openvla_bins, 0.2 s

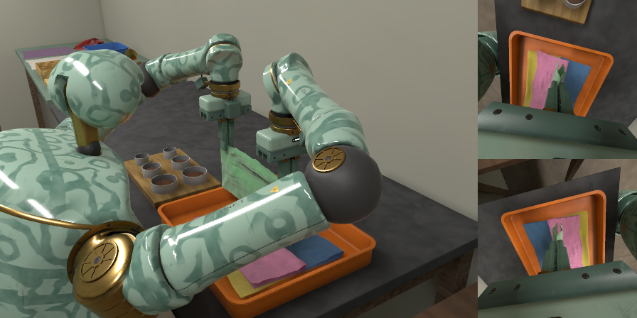R 93 55 843, 3 91 41, -87 23 -44, 2. L -29 -35 1047, 2 91 41, 87 -21 44, 2. Base. Camera 606, -4 -91 -41

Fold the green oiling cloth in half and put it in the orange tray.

128 128 128 128 128 128 8 128 128 128 128 128 128 9 128 128 128
